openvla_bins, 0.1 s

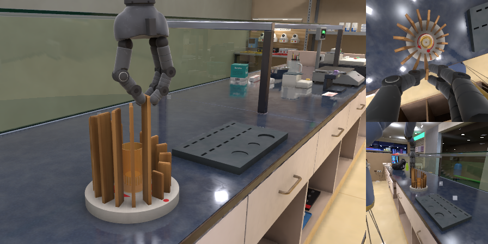R -78 -58 702, 3 95 30, 84 -18 51, 2, tips 0 -13 176, 15 12 178, -15 11 178. Base. Camera 423, 2 -96 -28

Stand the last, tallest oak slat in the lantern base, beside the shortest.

128 129 128 128 128 128 0 128 128 128 128 128 128 128 128 128 128 128 128
